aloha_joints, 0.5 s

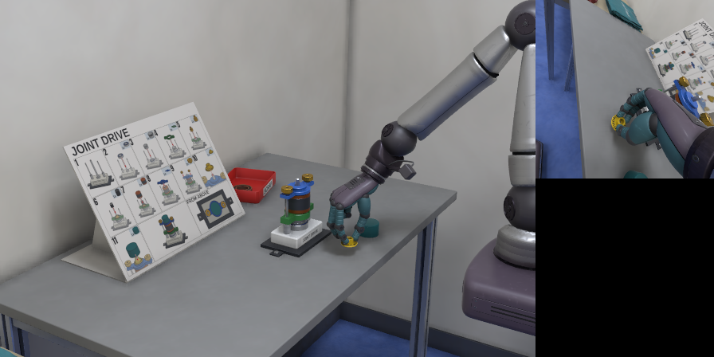R joints 50 17 50 126 41 24 -89, 426 72 42, 0 0 -100, 64 77 0, 9, tips 15 33 124, 24 59 125, 6 57 125, -10 40 61, -21 40 55. Torso joints 602. Base. Camera -253 1469 749, 50 -79 -35, -84 -54 0
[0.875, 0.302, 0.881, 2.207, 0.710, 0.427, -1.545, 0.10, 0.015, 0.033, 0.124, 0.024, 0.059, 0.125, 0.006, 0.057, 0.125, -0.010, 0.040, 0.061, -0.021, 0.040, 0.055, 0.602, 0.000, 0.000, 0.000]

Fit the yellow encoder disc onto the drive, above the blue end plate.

[0.868, 0.095, 0.852, 1.971, 0.603, 0.740, -1.203, 0.00, 0.016, 0.041, 0.122, 0.022, 0.053, 0.124, 0.006, 0.052, 0.124, -0.010, 0.041, 0.057, -0.021, 0.041, 0.052, 0.602, 0.000, 0.000, 0.000]
